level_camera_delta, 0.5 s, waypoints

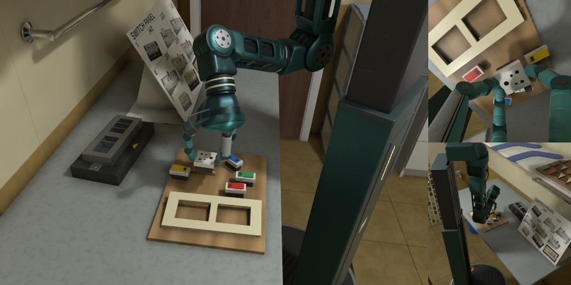R 16 486 608, -5 100 -2, -33 0 94, 30, tips 0 -9 152, 45 26 153, -8 5 152. Base. Camera 572, 1 59 81, 100 -2 0

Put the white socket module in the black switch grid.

R456485512498449537485t500504499i481489497m505497497
